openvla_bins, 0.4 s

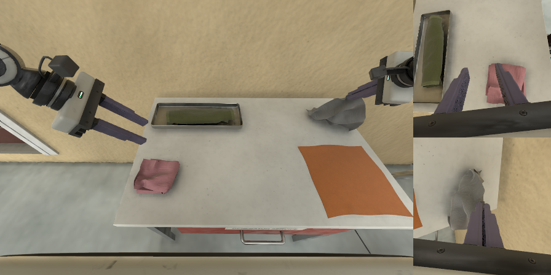R 516 -147 556, 14 4 99, 14 -99 2, 2. L -178 -19 431, 57 37 73, 12 85 -52, 50. Base. Head 0 52. Camera 1328, 0 -62 -79

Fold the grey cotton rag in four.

126 92 83 130 119 128 0 128 128 128 128 128 128 99 128 128 128 128 128
